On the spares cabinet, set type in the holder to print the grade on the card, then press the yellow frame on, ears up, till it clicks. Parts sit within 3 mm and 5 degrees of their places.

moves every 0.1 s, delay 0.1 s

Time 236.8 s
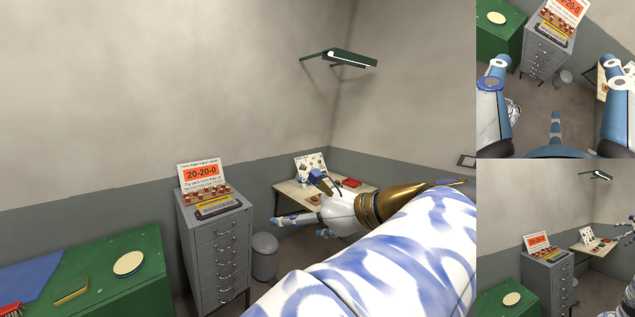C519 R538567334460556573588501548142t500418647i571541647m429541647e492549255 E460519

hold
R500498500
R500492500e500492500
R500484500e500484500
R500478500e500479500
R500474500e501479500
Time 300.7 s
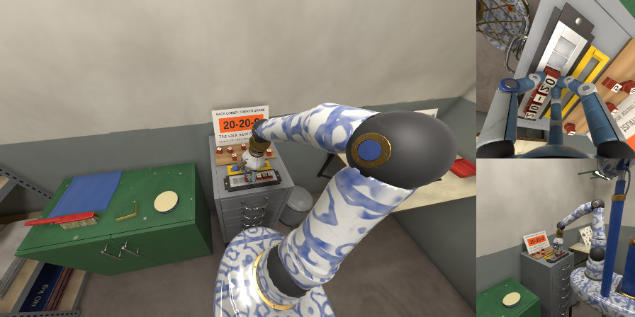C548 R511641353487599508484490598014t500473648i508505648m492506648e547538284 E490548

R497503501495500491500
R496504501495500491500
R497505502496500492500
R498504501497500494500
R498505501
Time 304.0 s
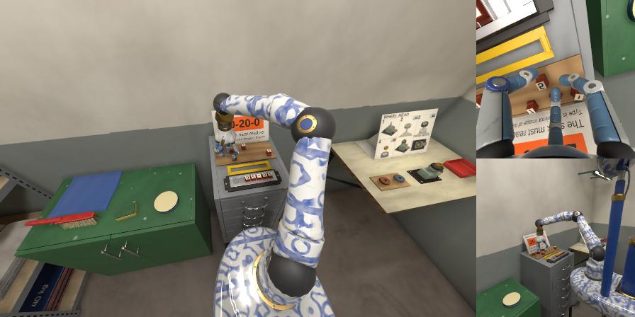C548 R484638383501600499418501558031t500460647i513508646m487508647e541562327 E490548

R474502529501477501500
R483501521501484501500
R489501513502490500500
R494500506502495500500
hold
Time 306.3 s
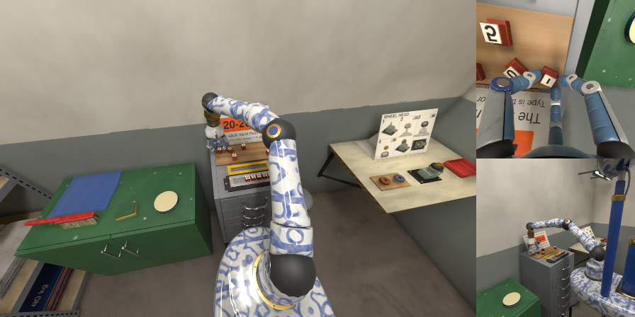C548 R472645397500600500403500523023t500466647i511506646m489506647e528576338 E490548

Rt500506500i497498500m503498500
Rt500507500i497499500m503499499
Rt500507499i497499500m505498498
Rt500509499i497498500m505496498
Rt500510497i496496499m505495497
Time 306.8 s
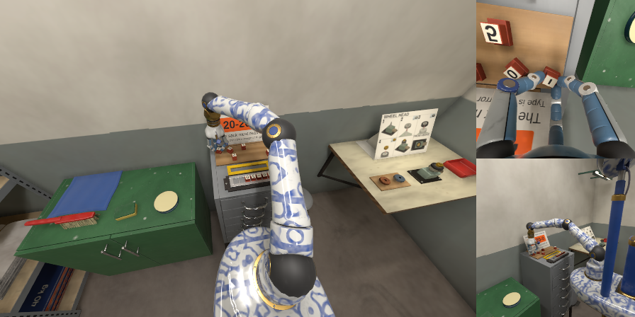C548 R472645397500600500403500523016t500472648i508506648m492506647e528576338 E490548

Rt500511496i496494497m504493497
Rt500512496m504491496
R500499500i498493497
R500492500
R502484498500502500500
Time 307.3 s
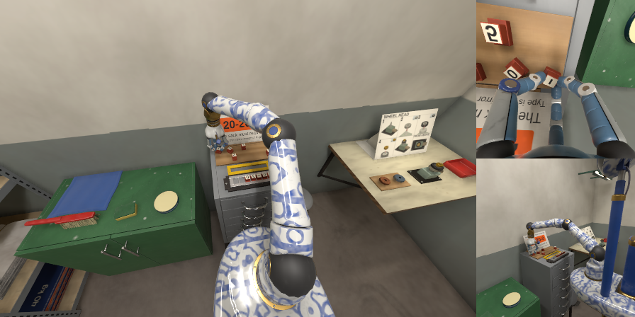C548 R472644397500600500403500523014t500474648i508506648m493506647e528576338 E490548

R508476488500509501500e513483490
R517473476500517502500e527472481
R528480463501527504500
R534491453501535505500
R537498448499538506500
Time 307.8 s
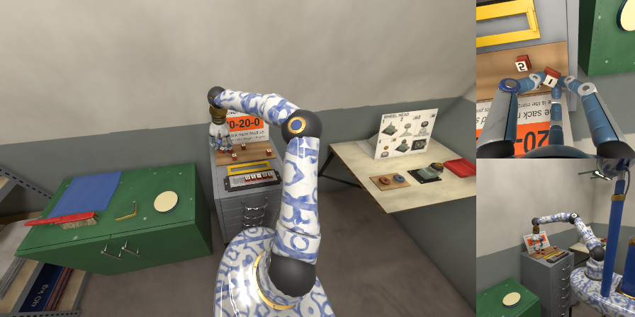C548 R480634385496600503414495551014t500474648i508506648m493506647e538564329 E490548

R537500447498538507500e529459439
R537500448497538507500e519463434
R536500451497536507500e506467432
R530504459497530506500e496476441
R523509468497524504500e492485457
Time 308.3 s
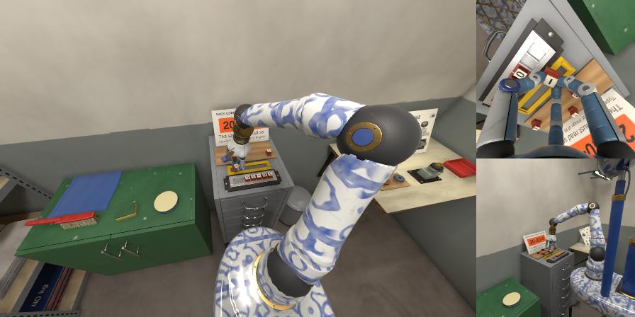C548 R499634359487599508466488593014t500473648i508505648m493506647e551542296 E490548

R513513482497514502500e495494481
R505513494e500499500
R501508499
hold
hold
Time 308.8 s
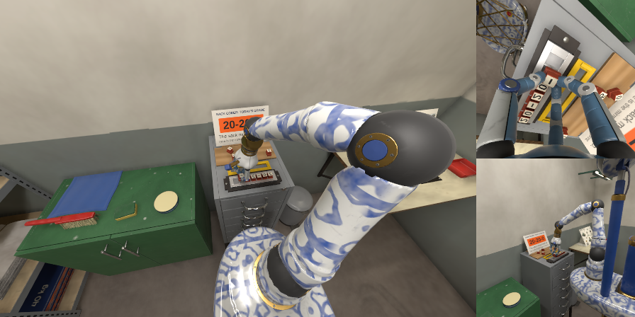C548 R503639352485599508482489598014t500473648i508505648m493506647e549538285 E490548

hold
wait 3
R501501501500501500500
R502503501499503500500
R502504501499503500500
R501505501500502500500
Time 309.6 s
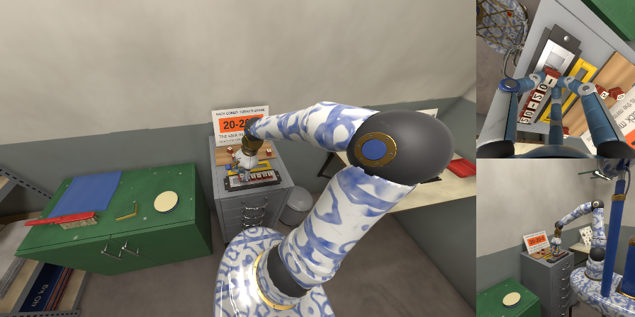C548 R504640353486599508484490598014t500473648i508505648m493506647e549538286 E490548

R501505500500501500500
R501503499
R502501499
R502500499
R502500499
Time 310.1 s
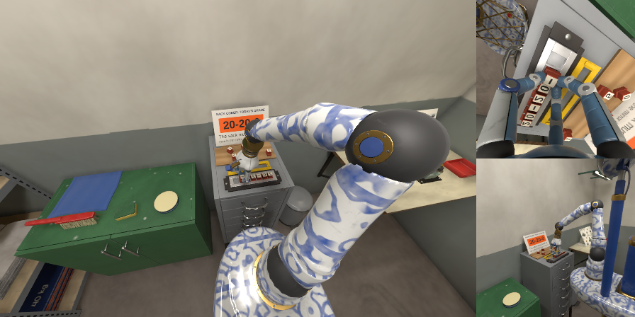C548 R505642352486599508486490599014t500473648i508505648m493506647e549539287 E490548

R500502500498500495500
R497503501495500491500
R496504502495500491500
R497505502496500492500
R497504501497500494500
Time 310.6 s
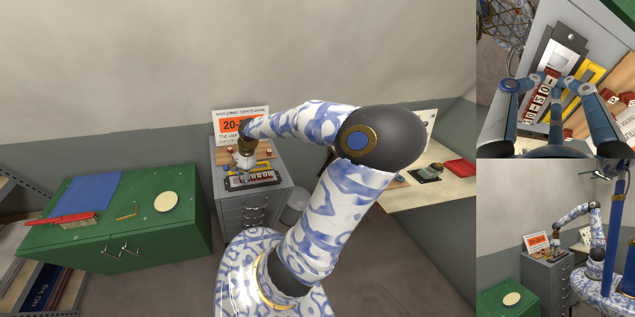C548 R504643352495600502486497599014t500473648i508505648m493506647e547540292 E490548

R498504501
R500504500
R500502500
hold
hold
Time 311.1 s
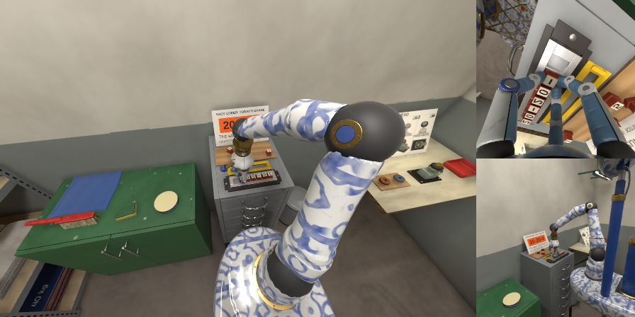C548 R504645353501600500485500599014t500473648i508505648m493506647e546541297 E490548

Rt500495499i503502500m497502500
Rt500496499
Rt500496499
Rt500495499i503502500m497501500
Rt500494500i502501500m496501500
Rt500493500
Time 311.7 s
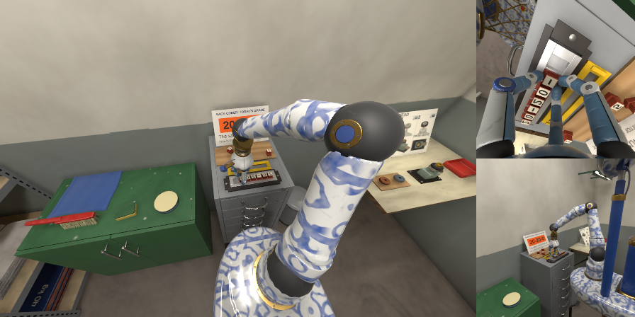C548 R504645353500600500485500599023t500468647i511507647m490508647e546541297 E490548

Rt500494500m498500500
Ri501500500
Rt500499500i501500499
hold
hold
R500491500
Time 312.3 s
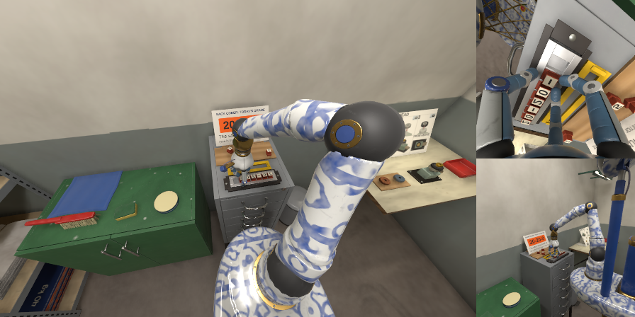C548 R504645353500600500485500599031t500460647i513508647m487508647e546541297 E490548

R499483503500499500500
R493482518500491500500
R486485537500482501500
R481493552500475501500e509530553
R478499558500472500500e502538560
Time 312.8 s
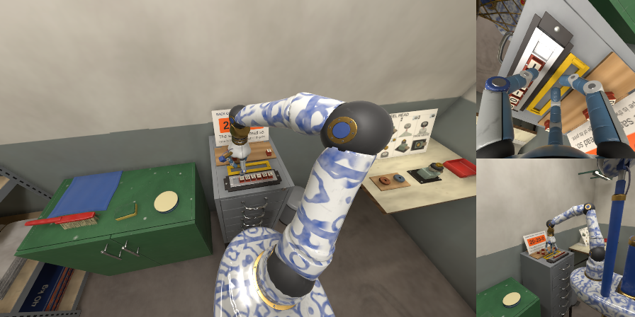C548 R500637364500600500468500595031t500460647i513508647m487508647e547544302 E490548

R477503559501472500500e491541557
R478504558501472500500e483541549
R481503550502476500500e480537539
R484502541502480500500
R489502528502486500500
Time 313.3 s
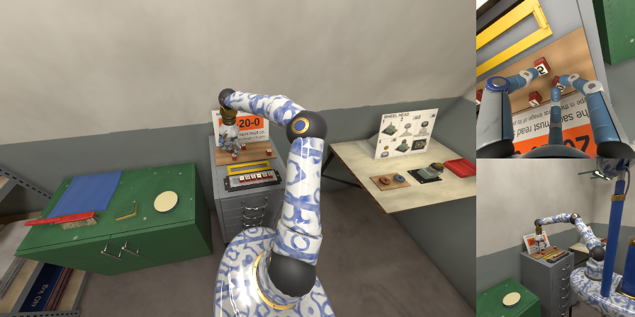C548 R489638392500600498428501569031t500460647i513508647m487508647e542565330 E490548

R493501517502492500500
R497500509502496500500
hold
hold
hold
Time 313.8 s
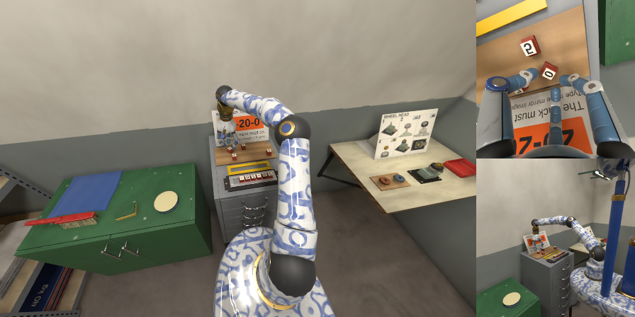C548 R486639399500600500420500561031t500460647i513508647m487508647e536572335 E490548

hold
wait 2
R500506500
R500512500
R500514500
R500512499
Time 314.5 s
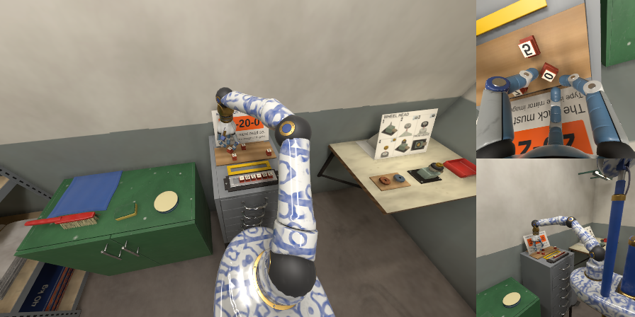C548 R486641399500600500420500561031t500460647i513508647m487508647e537572336 E490548

R500507499
hold
hold
hold
Rt500506501i497498500m503498500
hold
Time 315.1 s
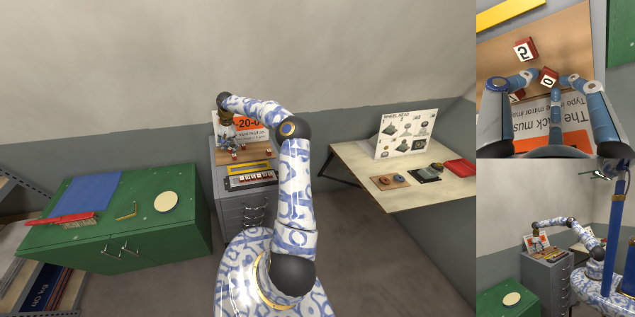C548 R486645399500600500420500561030t500461647i513508647m487508647e537573336 E490548

Rt500506500i497498500m503498500
Rt500508499i497498500m503498500
Rt500508499i497498500m504498499
Rt500507500i497498500
Rt500507499i497498499m503497499
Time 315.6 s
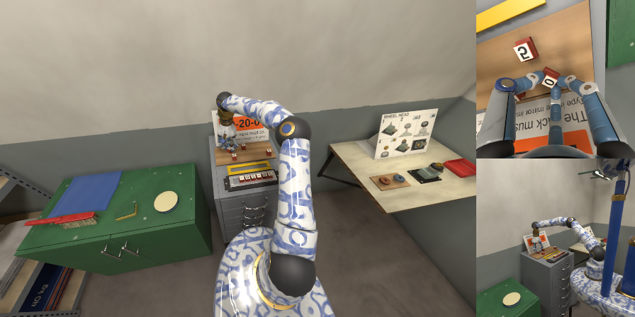C548 R486645399500600500420500561017t500471647i509506647m491506647e537573336 E490548

Rt500508499i497497499m503496499
Rt500510498i497496499
Rt500511496i497495498m503494498
Rt500512496i496493497m504493497
Ri496492496m504491496
R500499500
R500493500
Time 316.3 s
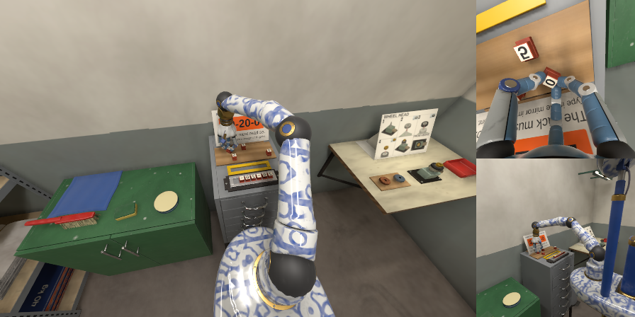C548 R486645399500600500420500561015t500474648i508506648m492506648e537573336 E490548

R500485498500501501500
R503477489500505501500
R506474477500510502500
R509479461501517504500e526466468
R512490449501522505500
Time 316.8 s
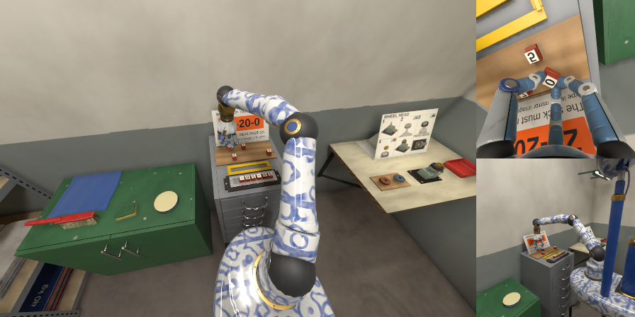C548 R487636394498600501425498566015t500473648i508506647m492505648e540566331 E490548

R514497442501525506500
R514499442500526506500
R514500443499525506500e509466440
R513501447498523506500
R511506456498519506500
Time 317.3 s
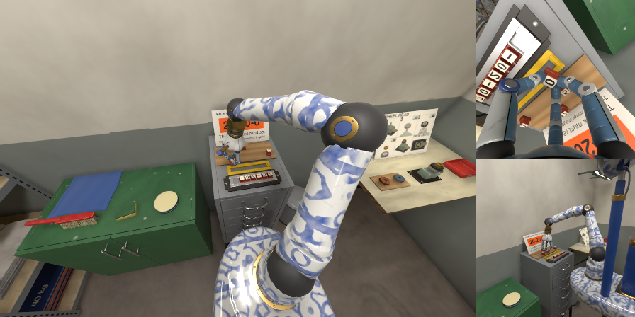C548 R494633366490599507461489592015t500473648i508505647m492505647e550545302 E490548

R508510468498514504500
R505512482498508502500
R502511494
R500507499
hold
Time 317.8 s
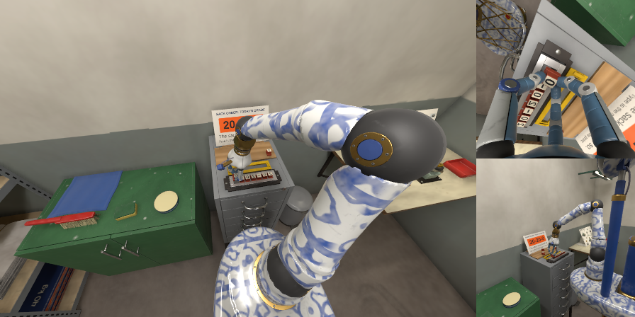C548 R497638351485599508483489598015t500473648i508505647m492505647e547538287 E490548

hold
hold
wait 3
R501501500
R501503500499500499500
R501505501499501498500
